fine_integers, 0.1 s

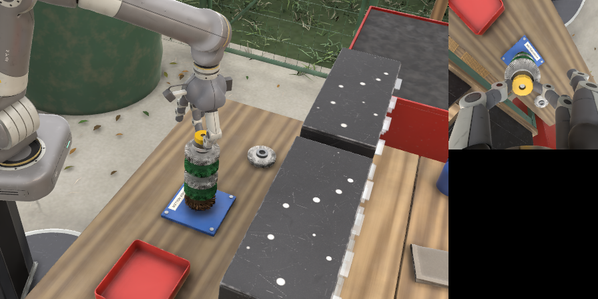R 551 -27 263, 0 0 -100, -40 91 0, 34, tips 0 -31 175, 30 95 177, 0 26 177, -30 95 176. Camera 562 -985 1012, 4 77 -64, 100 1 7
55148,-2712,26340,-6482,30692,46,3405,0,-3135,17517,3034,9465,17664,0,2601,17739,-3034,9488,17596

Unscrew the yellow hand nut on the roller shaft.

54940,-2688,26430,-10579,29544,-26,1945,0,-547,16547,3034,9454,17672,0,-1243,15941,-3034,9557,17596
